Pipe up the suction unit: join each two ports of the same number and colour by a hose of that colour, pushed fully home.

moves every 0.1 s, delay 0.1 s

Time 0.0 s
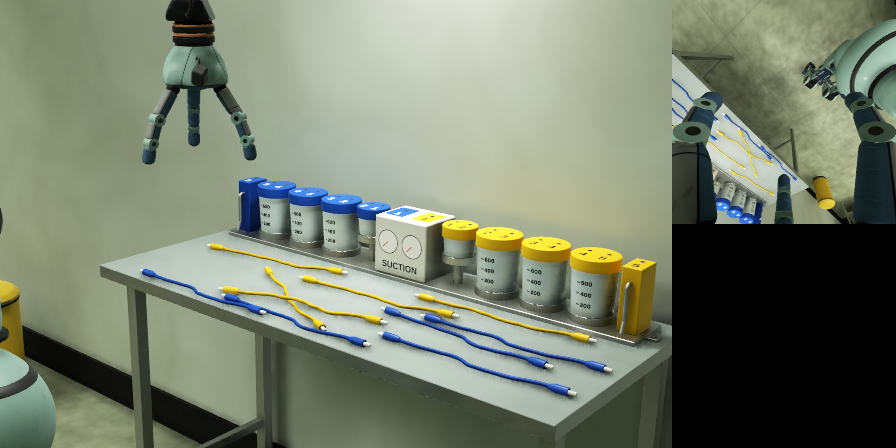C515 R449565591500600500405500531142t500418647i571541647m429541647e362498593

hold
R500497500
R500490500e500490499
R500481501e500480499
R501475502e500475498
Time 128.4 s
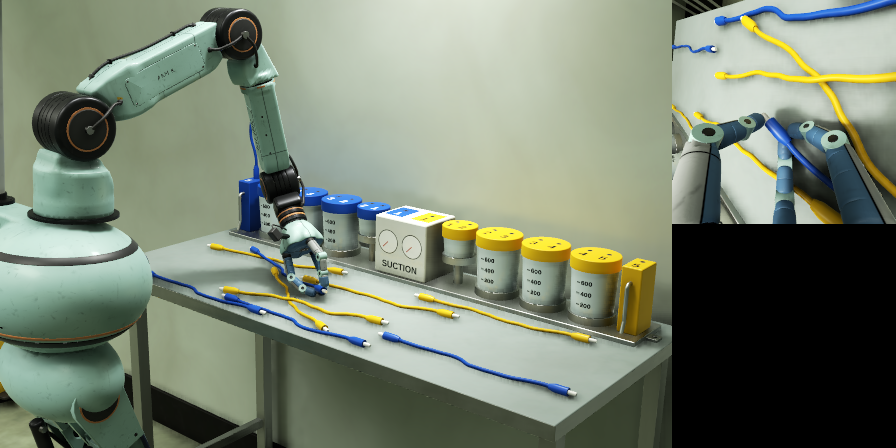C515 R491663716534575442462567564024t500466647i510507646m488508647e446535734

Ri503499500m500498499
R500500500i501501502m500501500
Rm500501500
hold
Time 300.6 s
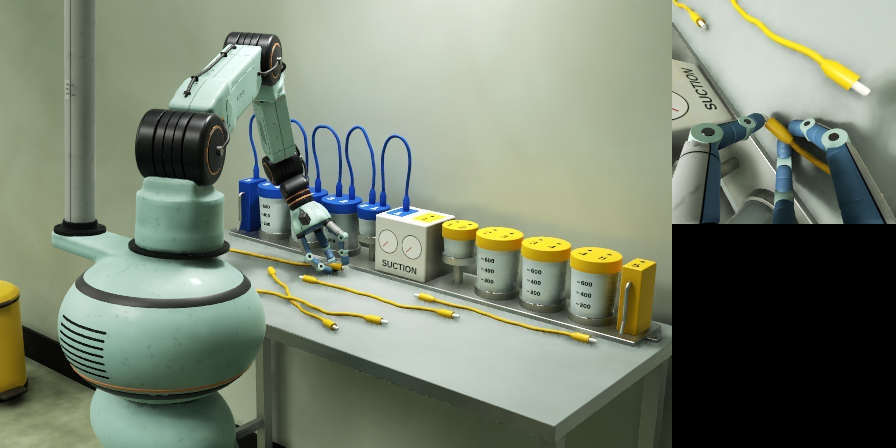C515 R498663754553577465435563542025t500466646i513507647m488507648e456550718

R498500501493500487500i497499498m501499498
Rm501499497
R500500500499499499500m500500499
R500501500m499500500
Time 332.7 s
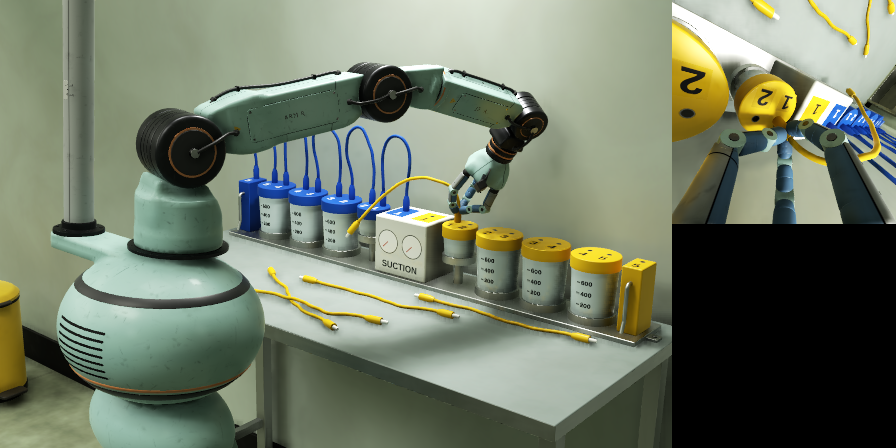C515 R567625735459584535443446562003t500495641i511505646m491507646e518556673

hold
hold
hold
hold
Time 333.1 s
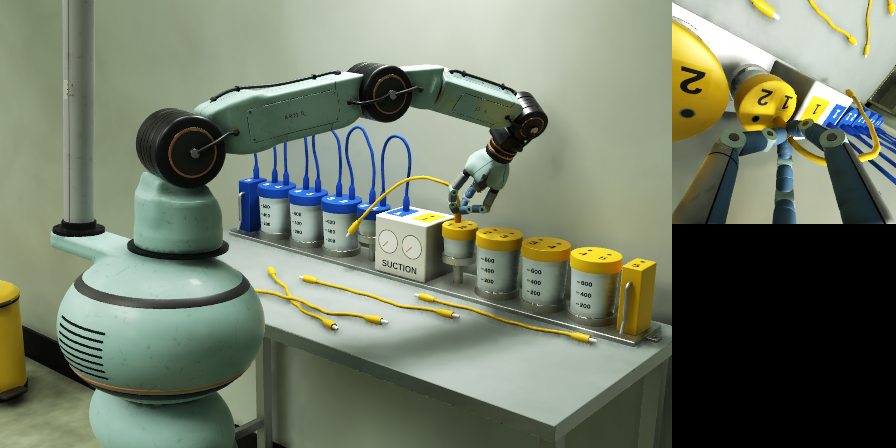C515 R567625735459584535443446562003t500495641i511505646m491507646e518556673

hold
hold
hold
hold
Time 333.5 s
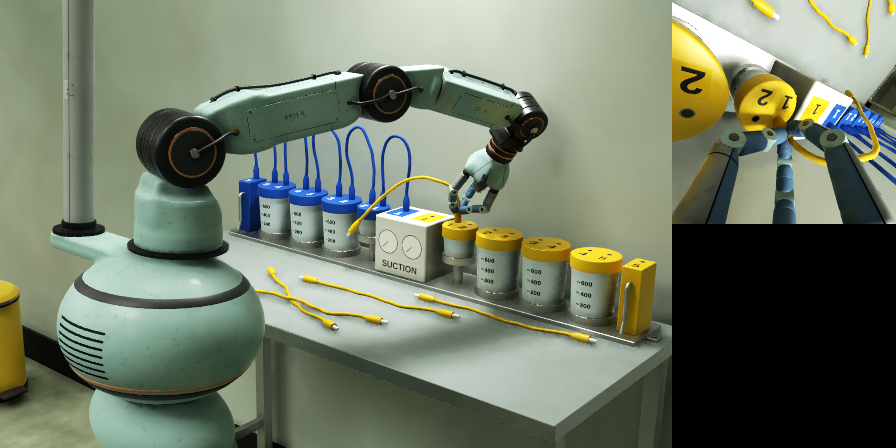C515 R567625735459584535443446562003t500495641i511505646m491507646e518556673

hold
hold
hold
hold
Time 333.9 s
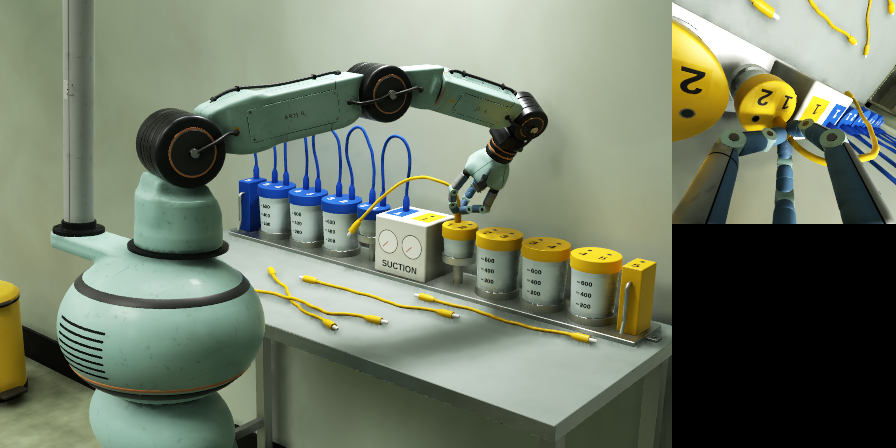C515 R567625735459584535443446562003t500495641i511505646m491507646e518556673

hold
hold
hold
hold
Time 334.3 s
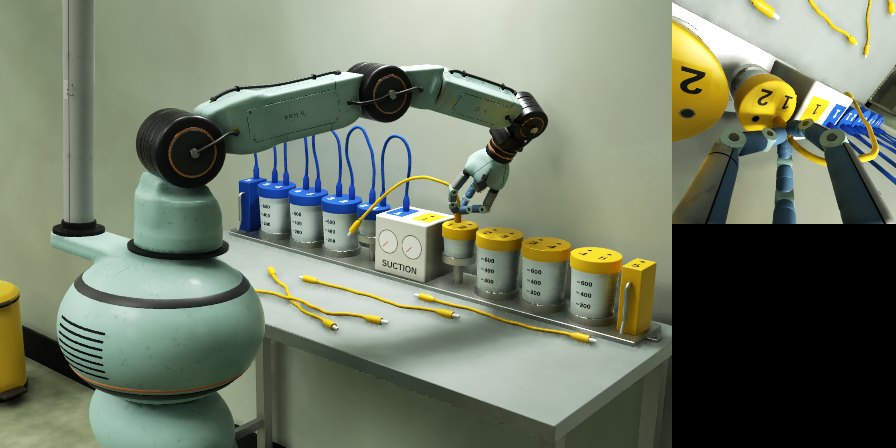C515 R567625735459584535443446562003t500495641i511505646m491507646e518556673

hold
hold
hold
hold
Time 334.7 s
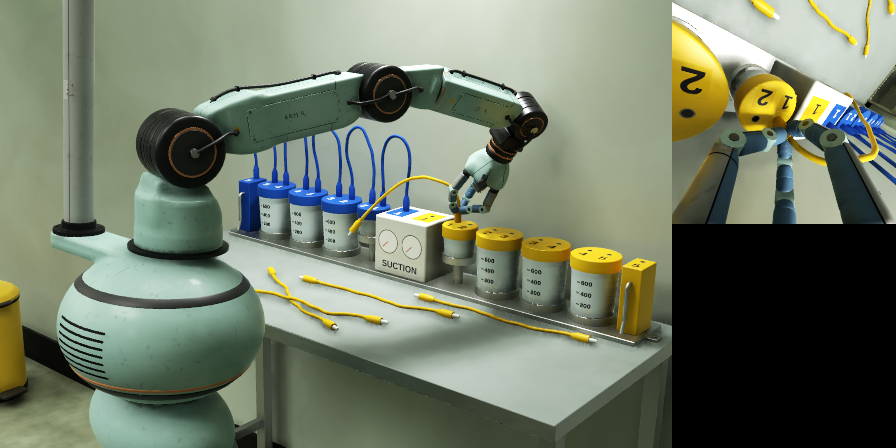C515 R567625735459584535443446562003t500495641i511505646m491507646e518556673

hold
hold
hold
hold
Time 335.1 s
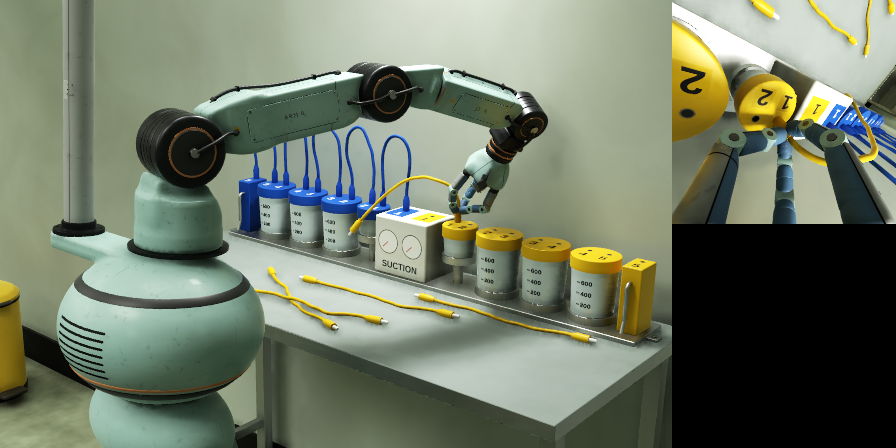C515 R567625735459584535443446562003t500495641i511505646m491507646e518556673

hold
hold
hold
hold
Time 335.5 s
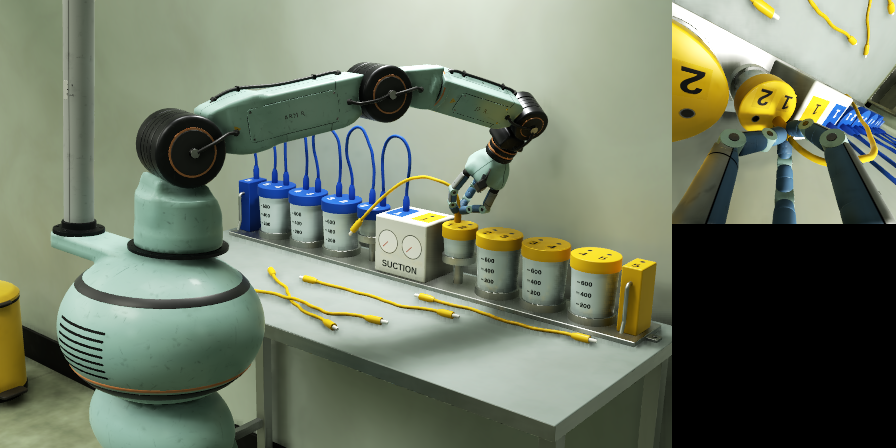C515 R567625735459584535443446562003t500495641i511505646m491507646e518556673

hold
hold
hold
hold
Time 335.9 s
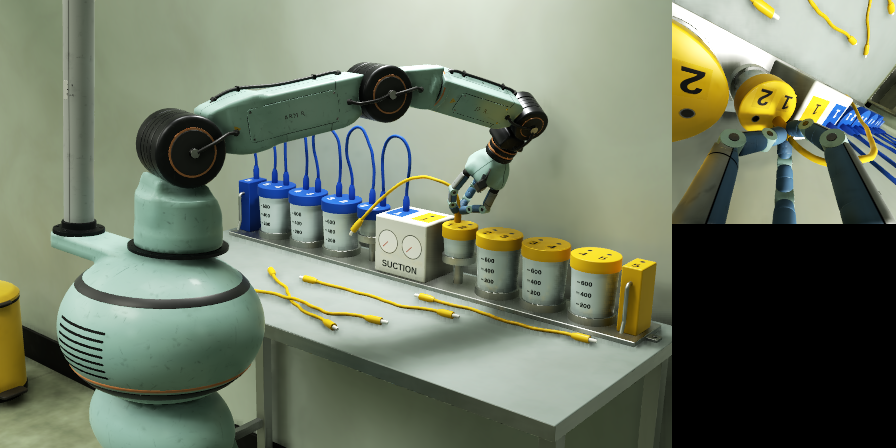C515 R567625735459584535443446562003t500495641i511505646m491507646e518556673

R499507502i472485480m526484480
R499500502t500501499i480490487m518489488
R500499502t500489503i498501496m500500497
R500499501t500481505i510510500m488508500
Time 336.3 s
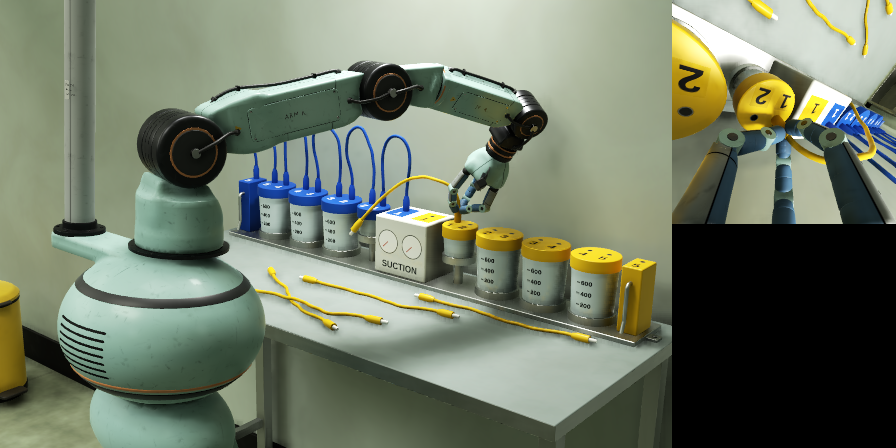C515 R566624735458584534443447562005t500491642i512503646m490504646e517555673

R501493500t500480505i513511501m485510501
R500485500i513512502m485510502
R494478502499503499500t500496501i506505501m493504501
R486474506497505499500i501501500m498501500
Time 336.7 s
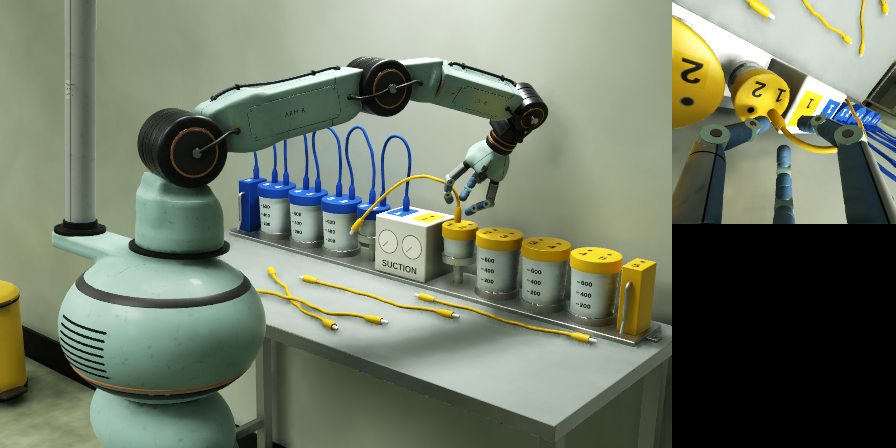C515 R566618736460585534444447564041t500472647i525515647m476514646e516549673

R473472513494509498500
R462473518492512498500
R456473520492514497500m501500500
R457478520491515496500t500501499
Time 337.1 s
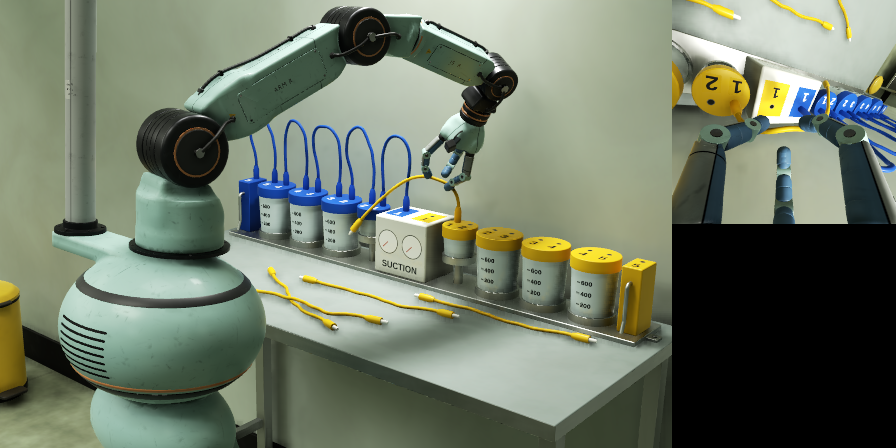C515 R552606743468589532454456577040t500472647i524514647m476514646e503525676

R459483519490516497500
R464491516491516497500
R468496515491516497500
R470499514491516497500
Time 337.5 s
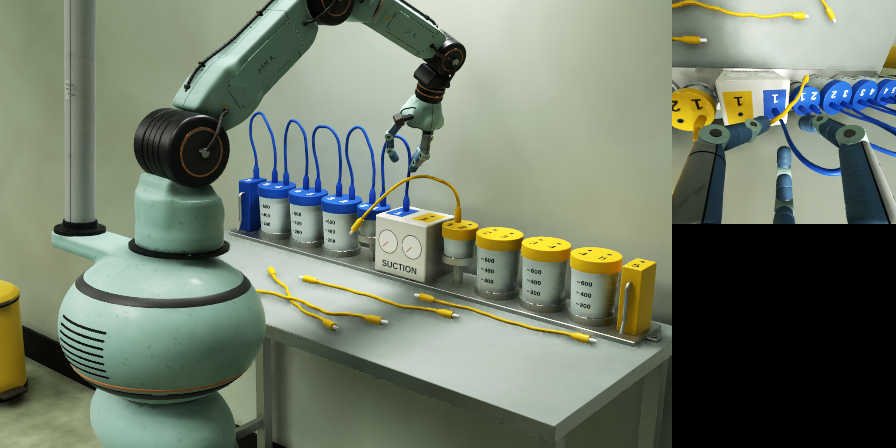C515 R536601751480595525473470591039t500473646i524514647m476514646e489512679

R471501515490516497500
R470503514490516497500
R467513513491516497500
R466523511491515497500
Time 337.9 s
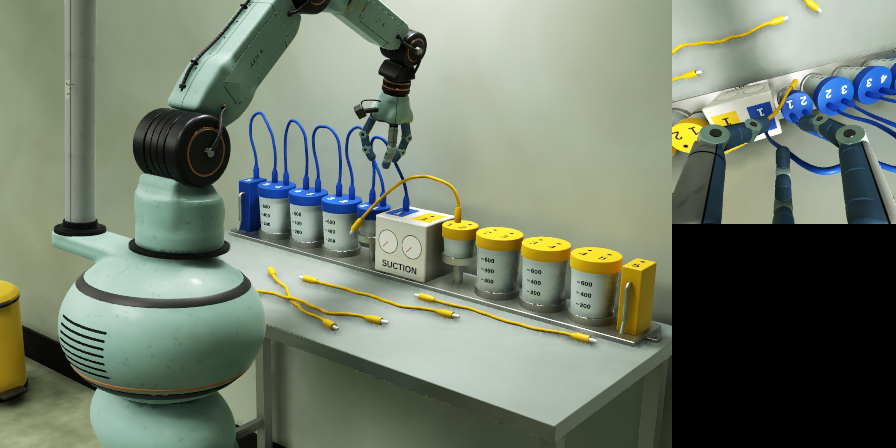C515 R523603757489598516496484599039t500473646i524514647m475513647e480509683

R466534508492513497500m502501500
R469540506493511497500
R474536504495509498500
R482525503497506499500m504502500
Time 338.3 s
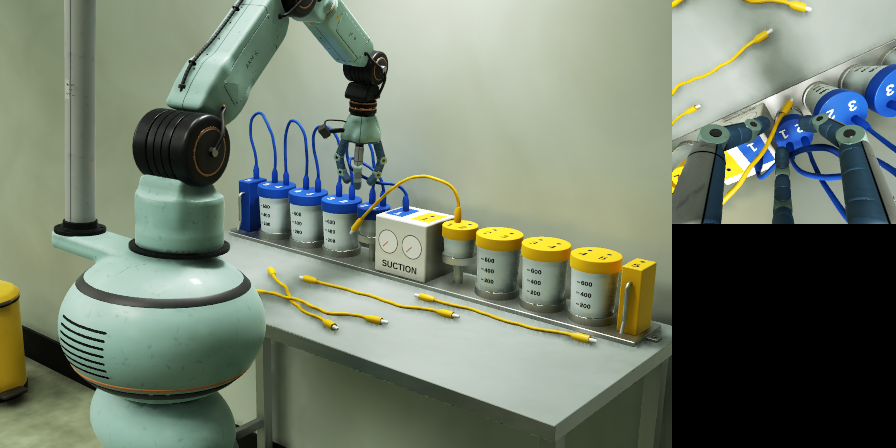C515 R510618759496600506513494599040t500473646i524514647m474512647e475512690

R490514502498503500500m505503500
R496506501
Rm506503499
hold
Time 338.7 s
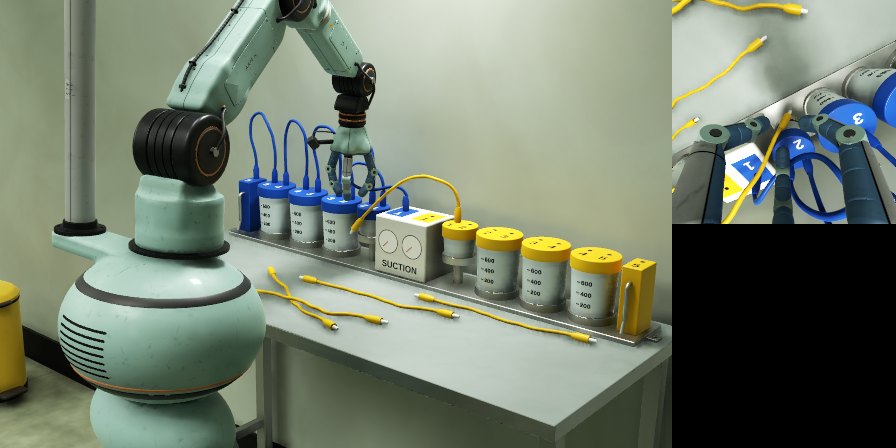C515 R507622760496600505516496599039t500473646i524514647m475514647e474513692

Rm506502499
Rm506502499
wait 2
Rt500487500i510506500m494508499
Rt500482500i515509500m485513499
Rm483514499
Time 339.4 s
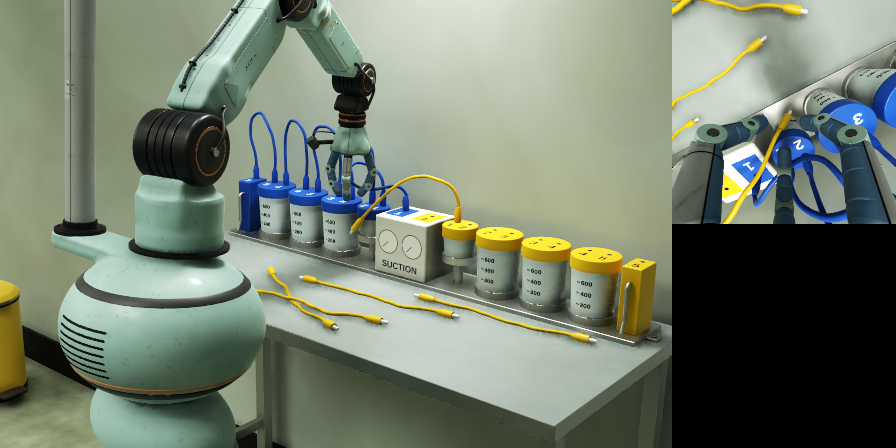C515 R507622760496600505516496599055t500463647i531518647m471518646e474513692

R501501500t500492500m485511499
Rm489508499
Rm492505499
Rm494503500
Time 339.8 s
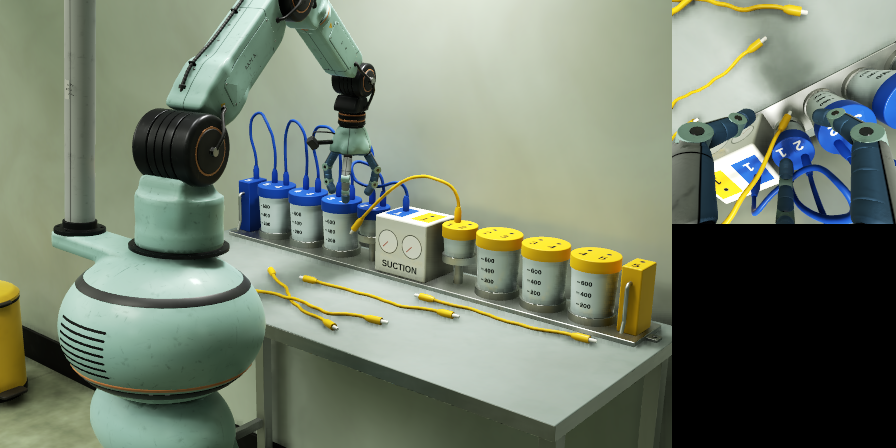C515 R507622759496600505516496599077t500455647i539523647m459527645e474513692

Rm496501500
Rm497500501
Rm499500501
R501498500m500499501
R501494500
R500488500m500500501
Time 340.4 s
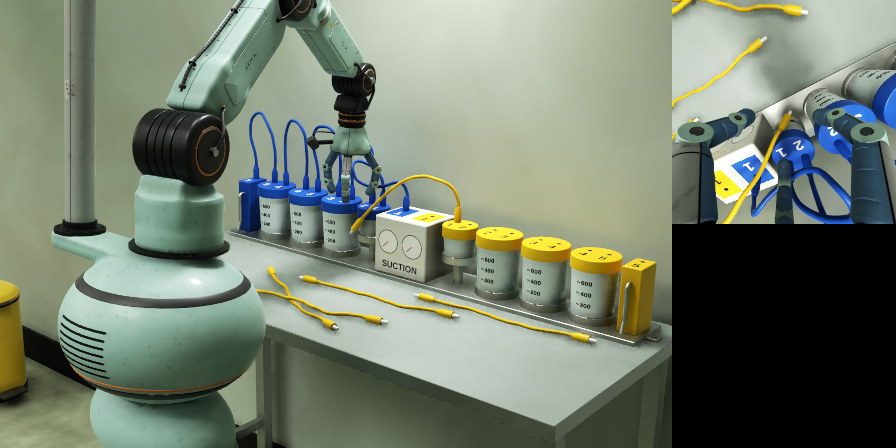C515 R507621759496600505516496599076t500455647i539523647m458524646e474513691

R499482500m500500501
R498475499m500501501
R496471498m501501500
R494468497
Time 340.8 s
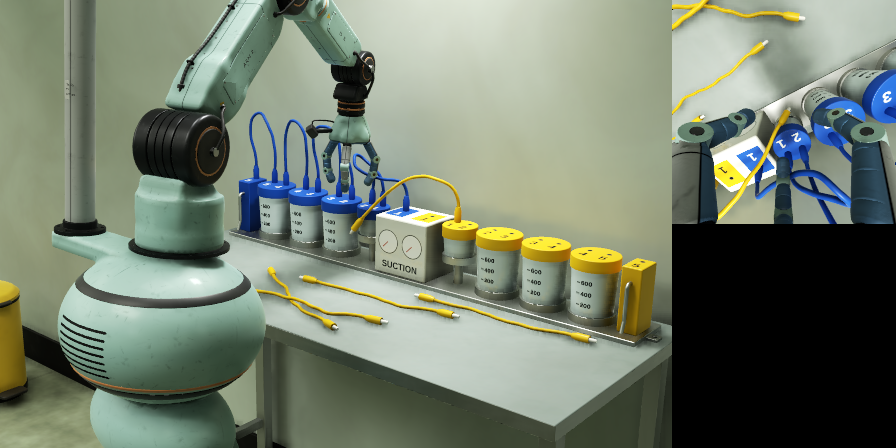C515 R506612759496600505516496599075t500455647i539523647m458522647e471508688

R492467496m503502500
R491471496m504502500
R493477497m504501500
R497487498
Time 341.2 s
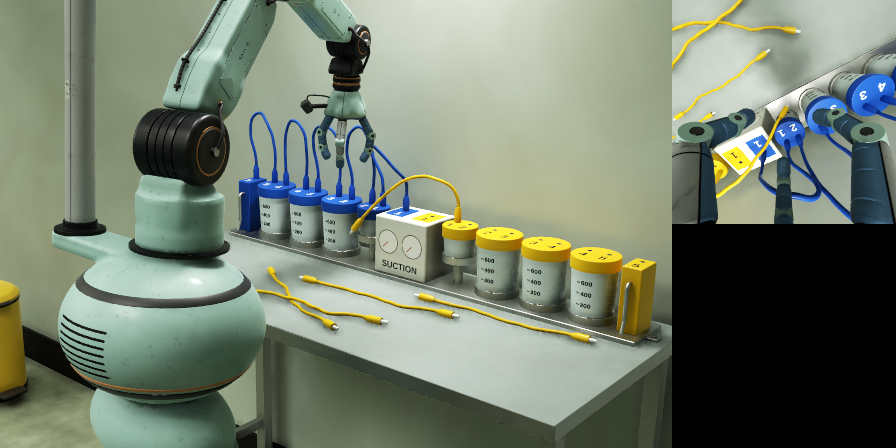C515 R503599757496600505516496599075t500455647i539523647m460524647e468502683

R499494499m500499500
hold
hold
hold
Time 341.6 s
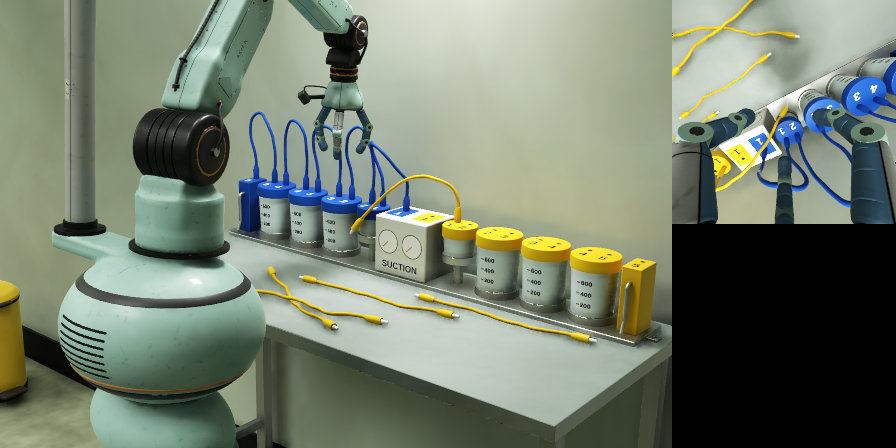C515 R502597757496600505515496599074t500455647i539523647m461523647e467502683

R511499494501497500500t500512500i490494500m510493500
R522498486503493500500
R530498481504491500500t500512500i489494500m511493500
R535498478504489500500t500512500i489493500m512493500
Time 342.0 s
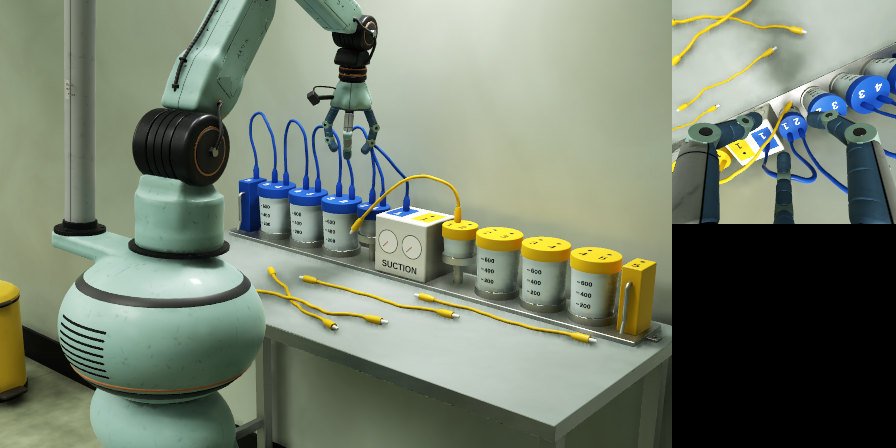C515 R511596752495600508507492599052t500467647i530517647m470517647e470500679

R536498477503488500500t500504500i497498499m503499499
R537497477504488500500t500512496i485491494m516491494
R538498477504488500500t500505500i495497500m505497500
R537498478504489500500i498499501m503498501
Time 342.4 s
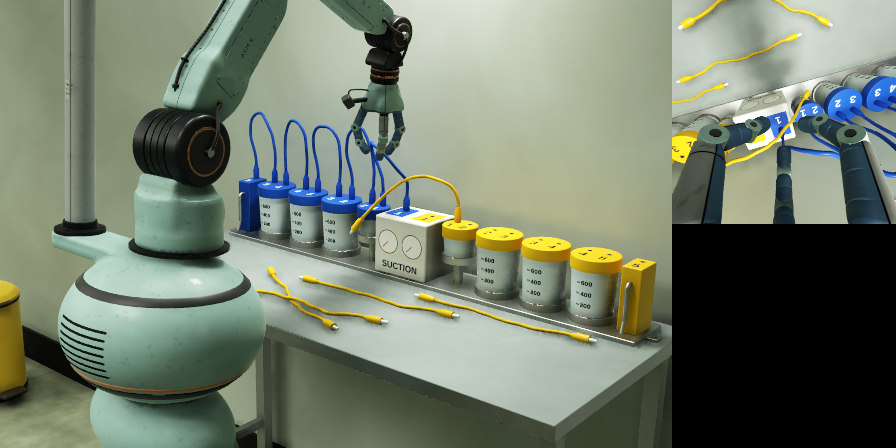C515 R526595742493599513489486598026t500478645i518510644m482510644e477500674

R537498477504488500500t500504499i495497499m506497498
R537498477504488499500t500521490i475486485m526485484
R537498477504488499500t500499501i501500501m498501501
R536498478504489500500
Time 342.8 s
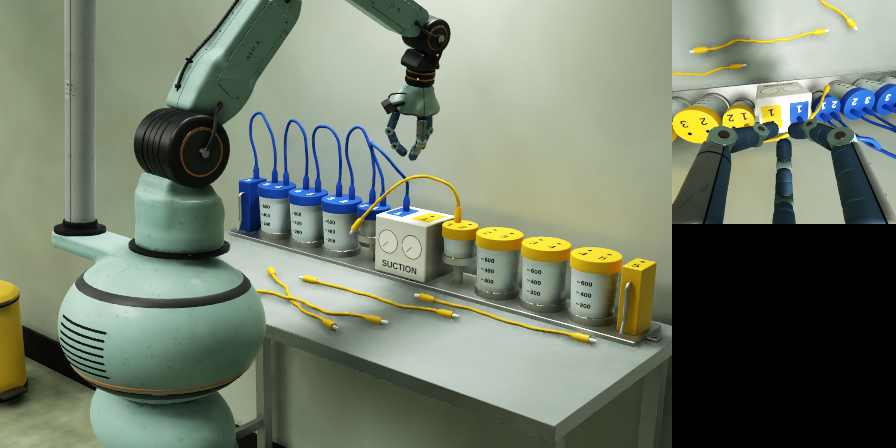C515 R543594732491598518471480594001t500489641i507504640m494503640e485503669

R537499478504489500500t500488505
R538501481504489500500
R537510489503490499500
R533519500502492499500
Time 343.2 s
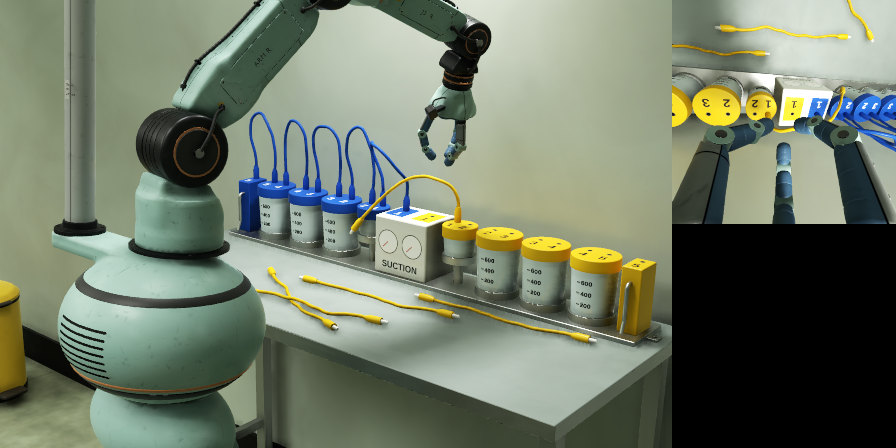C515 R559595724488597522456475586029t500478646i520511647m480511647e495510667

R527527511i500501500
R520531519501499500500
R512534522
R506536520
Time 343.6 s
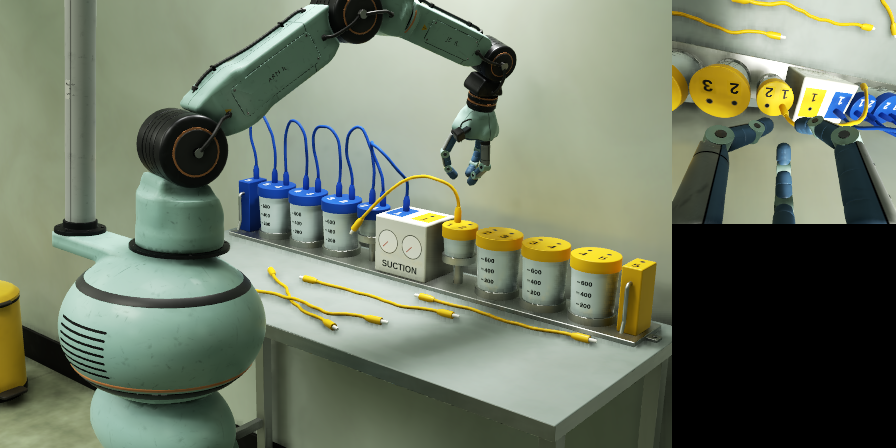C515 R568609731486597522453474584029t500478646i519511647m480511647e505525673

R498538515
R491538511
R491532507
R495522503
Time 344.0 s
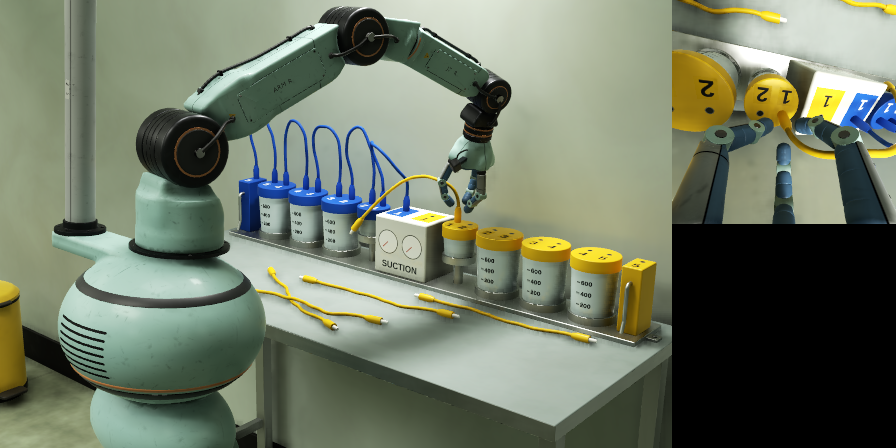C515 R566624736487597523453474584029t500478646i519512647m480511647e507532677

R498512502
hold
hold
hold
hold
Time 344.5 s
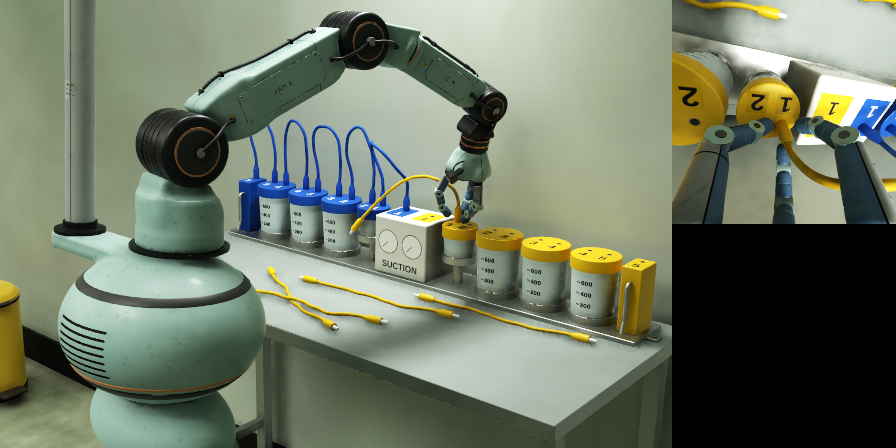C515 R566627736487597523453474584029t500478646i519512647m480511647e507533677

Rt500511500i491494500m510495500
Rt500509496i488493494m513493494
Rt500503500i497498500m504498500
Rt500501500i499500500m503498500
R500500500t500515493i482489489m517490490
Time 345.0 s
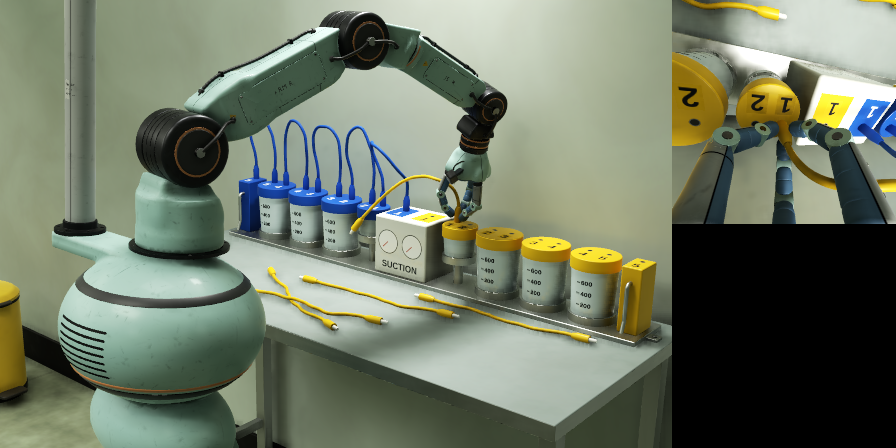C515 R566627736487597523453474584015t500484645i514508646m488507645e507533677

Rt500523487i472484479m527484479
Rt500519489i476486483m522487483
Rt500521487i473484479m525485479
Rt500525485i469482474m529483475
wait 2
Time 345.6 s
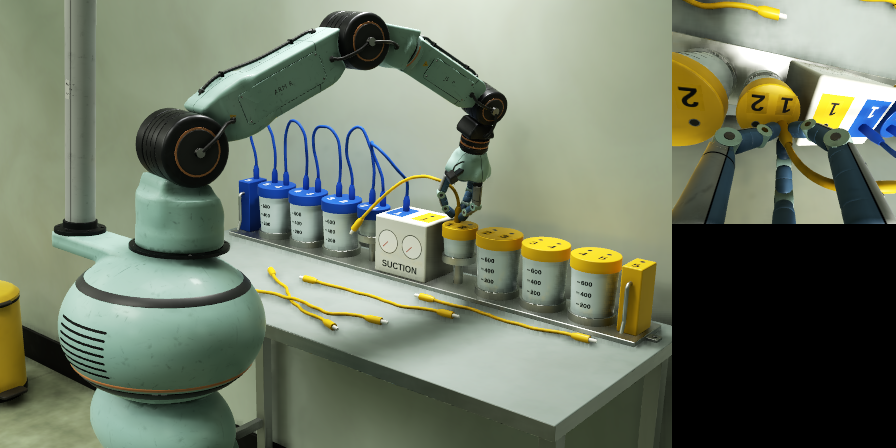C515 R566628736487597523453474584008t500488644i512507645m491505644e507533677

Rt500527481i465480468m532482469
Rt500530478i462478463m535480464
Rt500533474i460477457m538478458
hold
Rt500532475
R499497500i460476457m537479459
R499494500
R499491500
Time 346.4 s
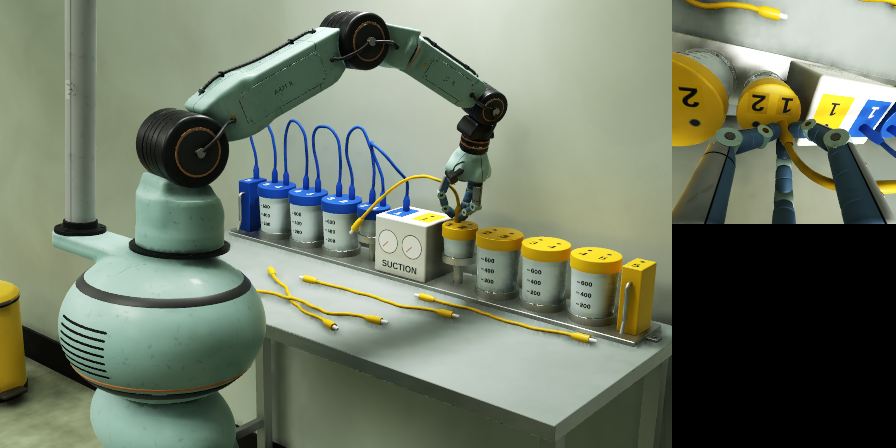C515 R566628736487597522453474584008t500488644i512507645m491505644e507533677

R500487500
R500485500
R499488499
R500493499t500530478i461477460m536481463
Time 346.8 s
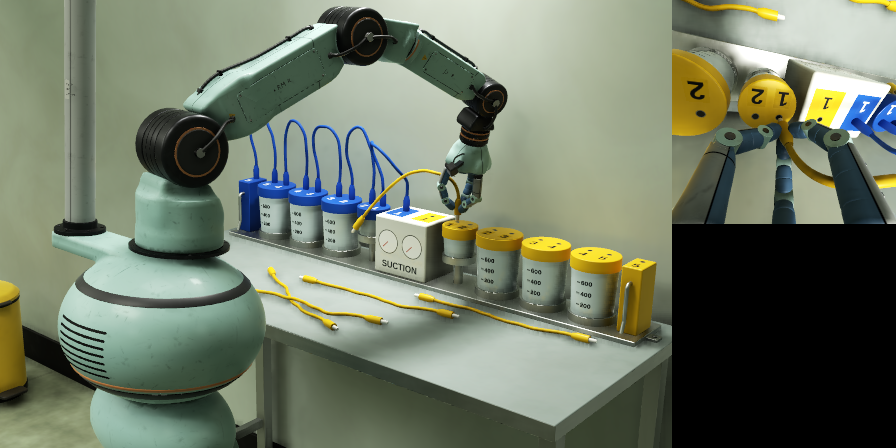C515 R565623736488597523453474584008t500488644i512507645m491505644e506531677

R501493500t500525483i466479468m532483471
R500493500t500522486i469481473m529485476
R499493500
R500494500
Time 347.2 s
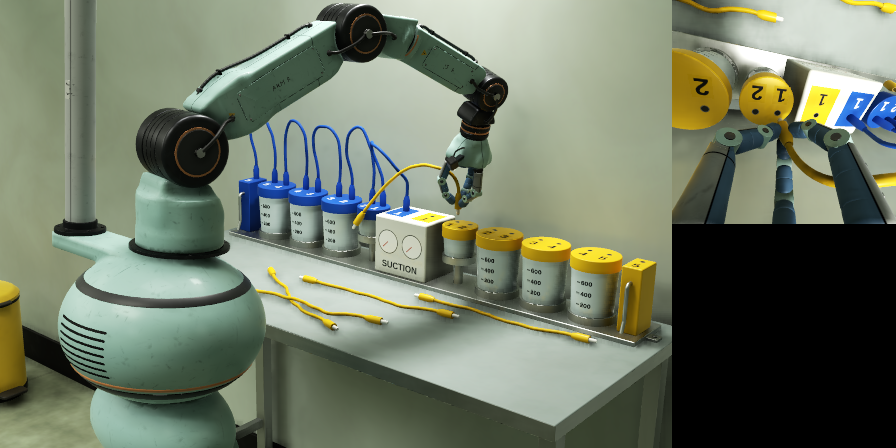C515 R566619736487597523453474584008t500488644i512507645m491505644e505530676

R500495500
R500496500
R500497500
hold
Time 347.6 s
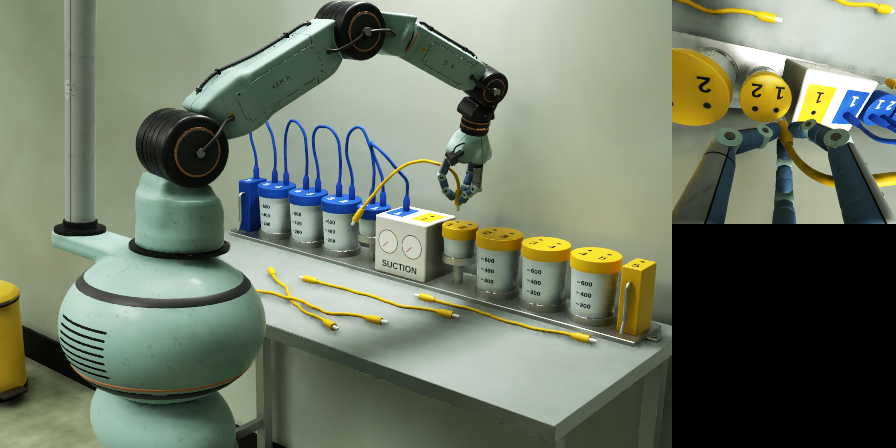C515 R566618736487597523453474584008t500488644i512507645m491505644e505529676

hold
hold
hold
hold
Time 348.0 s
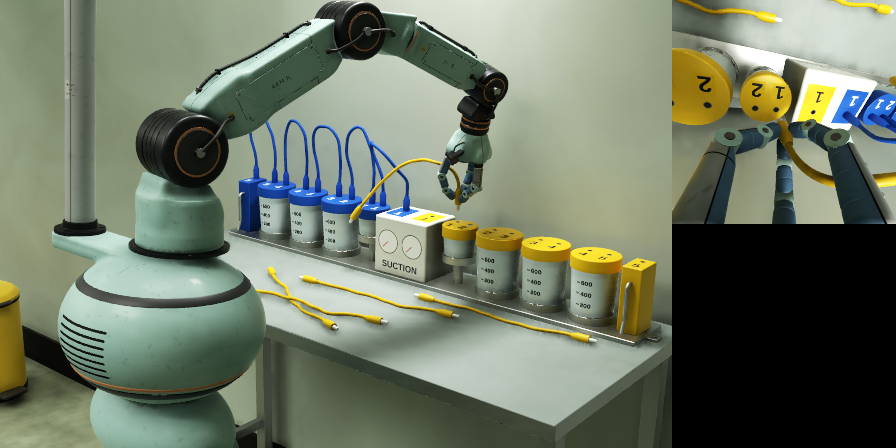C515 R566618736487597523453474584008t500488644i512507645m491505644e505529676

hold
hold
hold
hold
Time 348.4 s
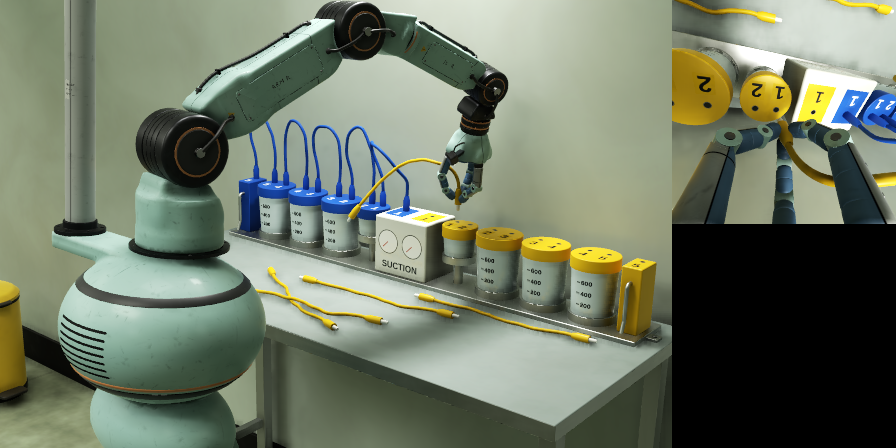C515 R566618736487597523453474584008t500488644i512507645m491505644e505529676

hold
hold
hold
hold
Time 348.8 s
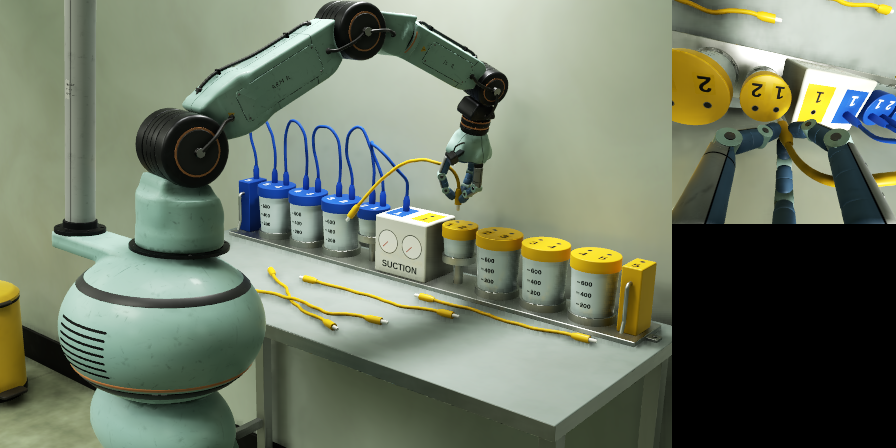C515 R566618736487597523453474584008t500488644i512507645m491505644e505529676

hold
Ri468480472m529486476
hold
hold
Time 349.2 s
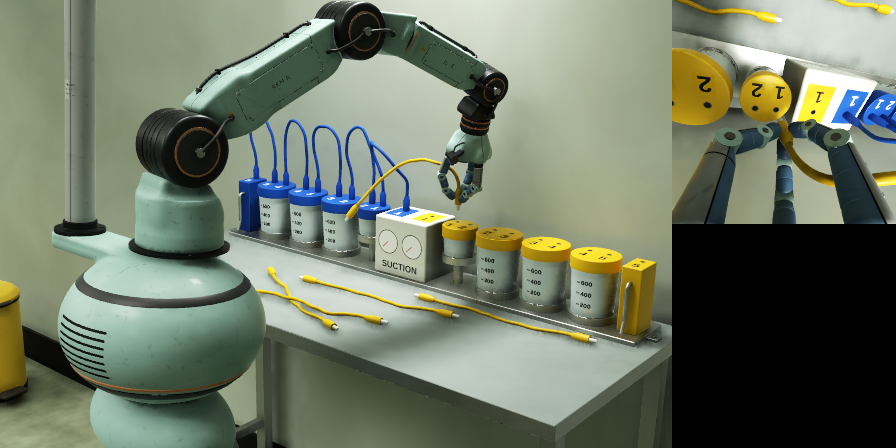C515 R566618736487597523453474584008t500488644i512507645m491506644e505529676

R503496493
R506492484
R510489475
R512487469
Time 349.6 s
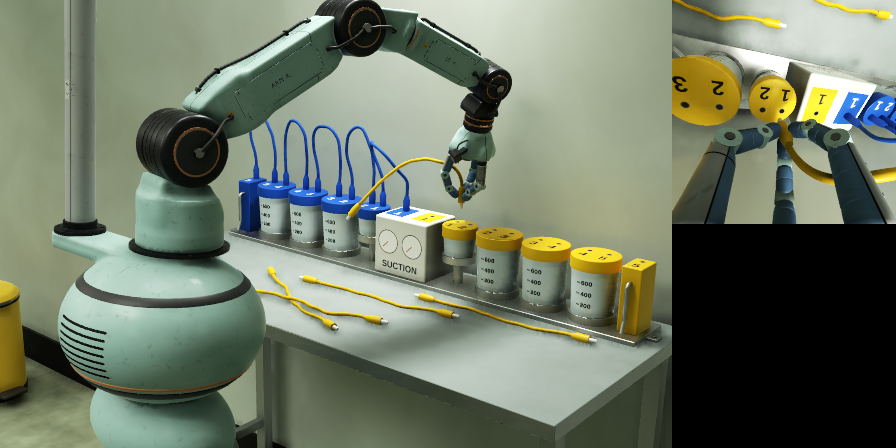C515 R568615730487597523453474584008t500488644i512507645m491506644e506526673

R512486467500498500500
R511488466500496500500
R511490464499494500500
R509493464499493501500
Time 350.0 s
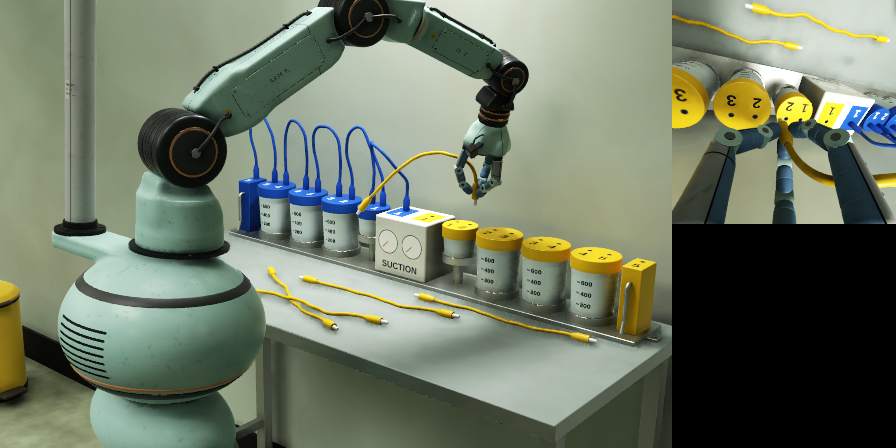C515 R573610715487597522448474582008t500488644i512507645m491506644e507522665

R509494463500492501500
R509495462500492500500
R506495463500490500500
R501495464500488500500
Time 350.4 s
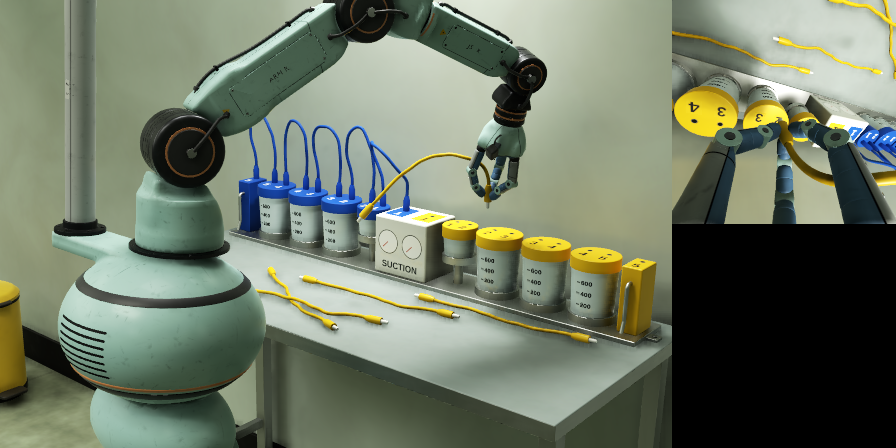C515 R576607699484596521438474574008t500488644i512507645m491506644e509520658

R491497471499485500500t500524485i469482474m528483475
R480498481499483500500
R471500492500482501500t500525484i467481472m530482473
R465502501500482501500i468481472m530483473
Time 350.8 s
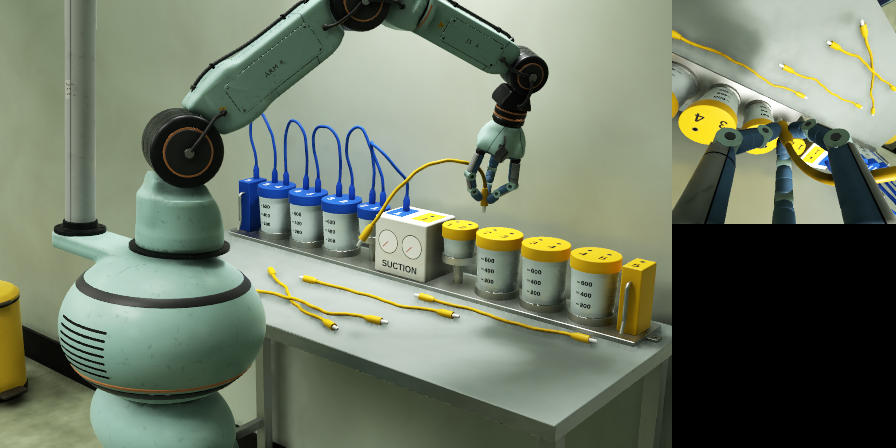C515 R568606690479596516422474557008t500488644i512507645m491505644e505513655

R465504509499484500500
R467505516499486500500t500524485i469481474m529484475
R475506524500492501500t500525484i468481472m530483473
R484507532500498501500t500524485i469481474m529484475
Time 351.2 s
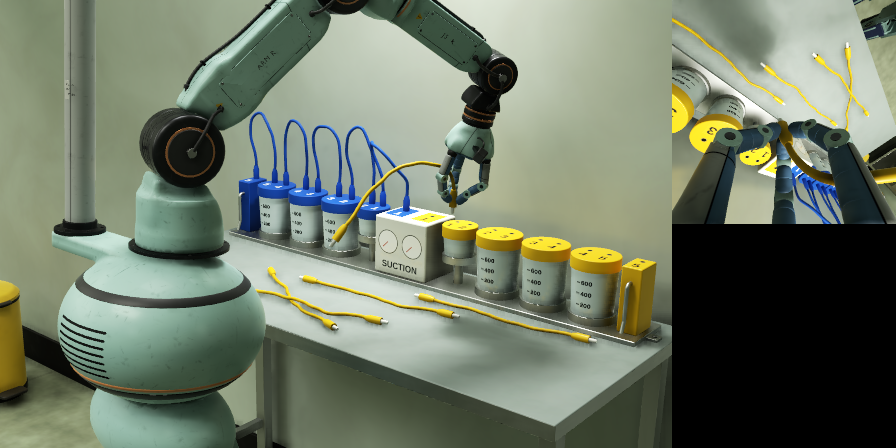C515 R555609696477597511412474541008t500488644i512507645m491505644e498508659

R494507536500503500500t500524484
R499507537500507500500
R503507537500508500500
R506507536500509500500
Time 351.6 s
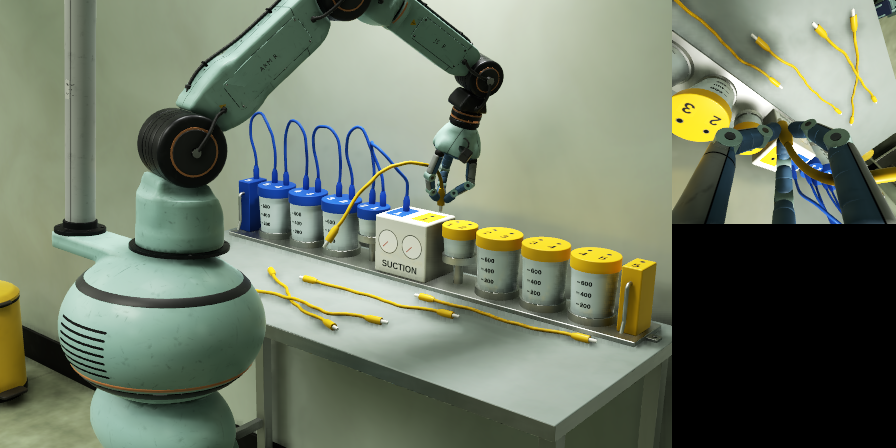C515 R554612712478597512416474548008t500488644i512507645m491505644e499513666

R510508536500510500500
R514509535500511500500
R518510533499512500500t500527482i466480469m532482470
R520511531499512499500t500530478i463478463m535480464
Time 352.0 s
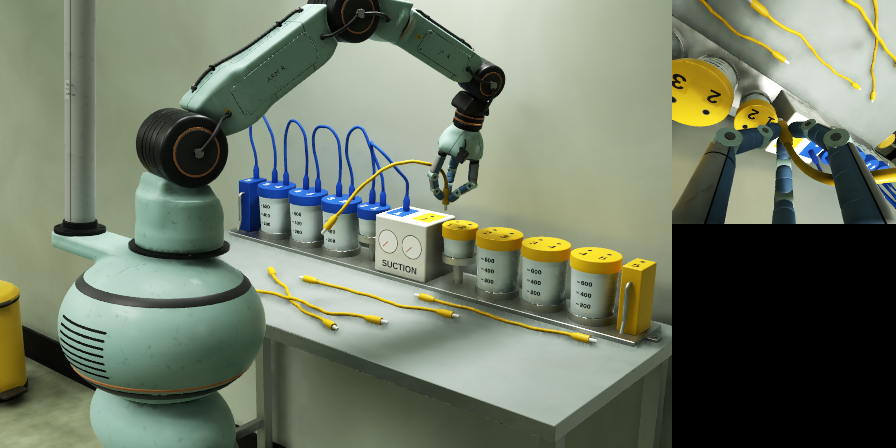C515 R560616728479597514425475561008t500488644i512507645m491505644e504525674

R518509525500510499500t500533475i460477458m537479459
R514507518500508499500t500533474i460476457m538479458
R508504510t500530477i462477462m535480463
R503501504500502500500t500525483i467480471m531483472
